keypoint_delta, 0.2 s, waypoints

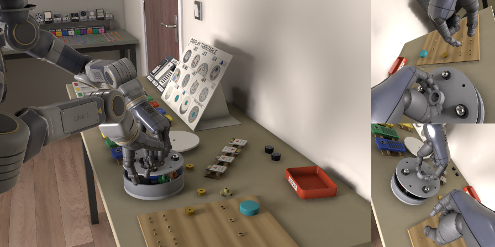R -114 485 912, 0 100 0, 58 0 82, 11, tips 15 29 124, 15 66 125, 6 43 74, -10 40 66, -21 39 60. L -98 503 1066, 0 100 0, -81 0 59, 24, tips 15 -26 124, 23 -65 125, 6 -65 125, -10 -43 56, -22 -42 51. Base. Camera 596, -1 36 93, 100 2 0

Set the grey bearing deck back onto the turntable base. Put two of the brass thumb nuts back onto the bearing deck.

R500500500503500503498500496t500500500i499501500m500500500r500500500l500500500 L500504501512499491488499508t502471489i499513496m500516493r500500500l501501501 B500500500
